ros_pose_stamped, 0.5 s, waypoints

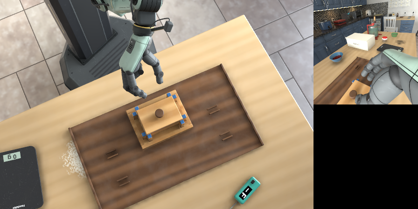R 521 -160 234, 65 -8 -76, -15 -99 -2, 48, tips 19 23 149, 31 90 150, 8 90 150, -13 48 80. Base. Camera 783 -400 1315, -18 19 -96, 72 69 0
pose: {position: {x: 0.5212, y: -0.1597, z: 0.2343}, orientation: {x: 0.935, y: -0.076, z: 0.347, w: 0.016}}
gripper: {position: 0.0479}
thumb: {thumb_x: 0.0192, thumb_y: 0.0226, thumb_z: 0.1488}
index: {index_x: 0.0311, index_y: 0.0895, index_z: 0.1501}
middle: {middle_x: 0.0077, middle_y: 0.0898, middle_z: 0.1503}
ring: {ring_x: -0.0134, ring_y: 0.0483, ring_z: 0.0797}
base: {forward: 0.0000, left: 0.0000, turn_left: 0.000}

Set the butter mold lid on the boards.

pose: {position: {x: 0.5153, y: -0.1574, z: 0.2398}, orientation: {x: 0.934, y: -0.073, z: 0.349, w: 0.013}}
gripper: {position: 0.0487}
index: {index_x: 0.0311, index_y: 0.0896, index_z: 0.1501}
middle: {middle_x: 0.0077, middle_y: 0.0902, middle_z: 0.1504}
ring: {ring_x: -0.0133, ring_y: 0.0483, ring_z: 0.0788}
base: {forward: 0.0002, left: 0.0000, turn_left: 0.000}
